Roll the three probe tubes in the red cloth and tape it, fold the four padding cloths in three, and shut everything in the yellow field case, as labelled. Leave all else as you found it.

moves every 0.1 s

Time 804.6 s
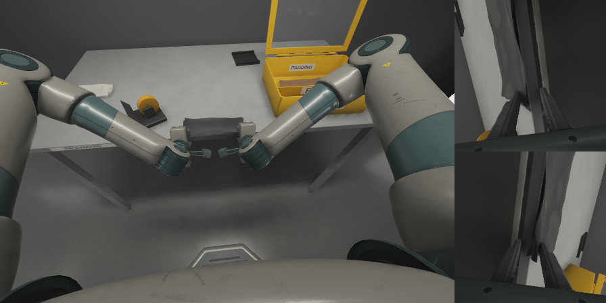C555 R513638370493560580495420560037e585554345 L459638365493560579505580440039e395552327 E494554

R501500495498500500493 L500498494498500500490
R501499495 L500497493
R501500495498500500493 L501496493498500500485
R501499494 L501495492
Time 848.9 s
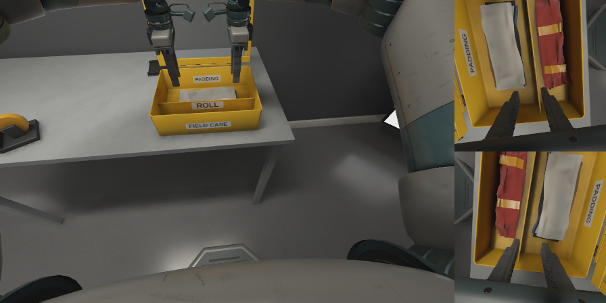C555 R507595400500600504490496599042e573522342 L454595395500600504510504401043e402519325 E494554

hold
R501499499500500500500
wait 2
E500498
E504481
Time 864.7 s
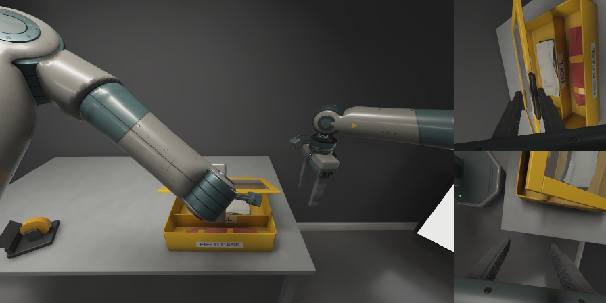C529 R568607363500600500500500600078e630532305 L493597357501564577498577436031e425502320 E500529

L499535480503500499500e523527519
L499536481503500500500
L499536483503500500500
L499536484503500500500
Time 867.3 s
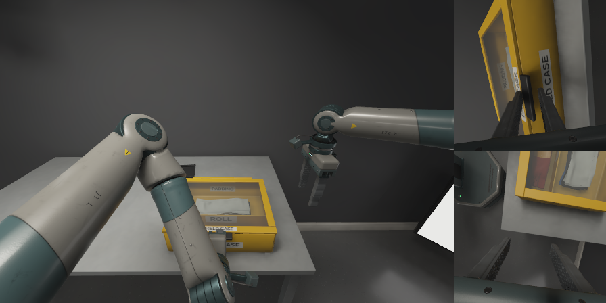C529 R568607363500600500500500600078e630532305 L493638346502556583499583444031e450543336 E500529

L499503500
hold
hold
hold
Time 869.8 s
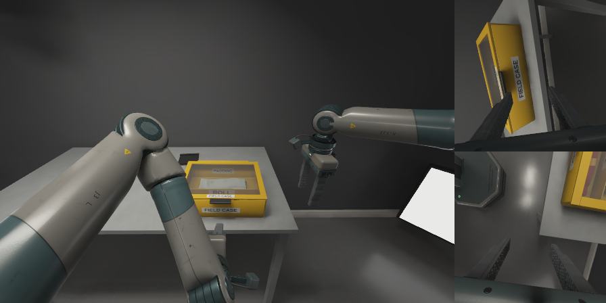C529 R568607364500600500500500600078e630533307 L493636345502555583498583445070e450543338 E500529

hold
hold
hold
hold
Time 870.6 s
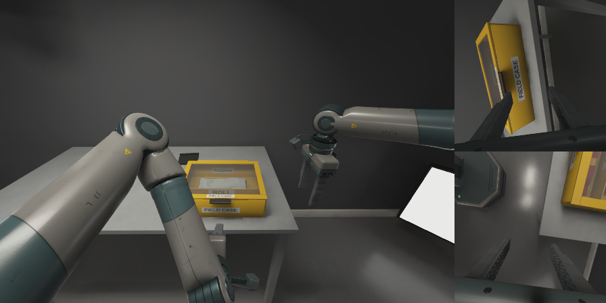C529 R568607363500600500500500600078e630532305 L493636344502556583498583444070e450542336 E500529

hold
hold
hold
hold
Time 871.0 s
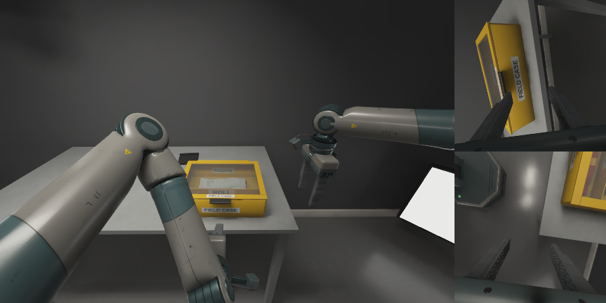C529 R568607363500600500500500600078e630532305 L493636344502556583498583444070e450542336 E500529

hold
hold
hold
hold
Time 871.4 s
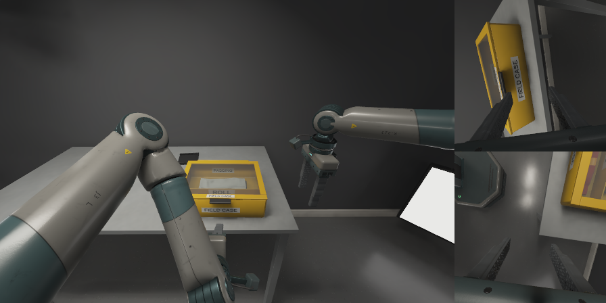C529 R568607363500600500500500600078e630532305 L493636344502556583498583444070e450542336 E500529

hold
hold
hold
hold
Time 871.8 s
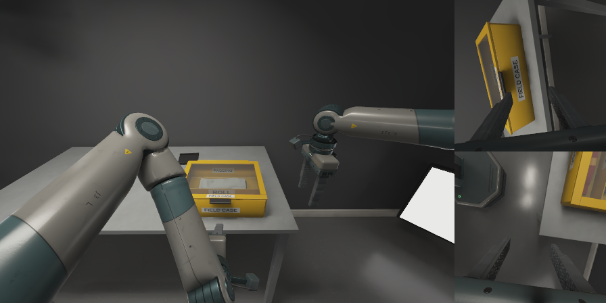C529 R568607363500600500500500600078e630532305 L493636344502556583498583444070e450542336 E500529

done
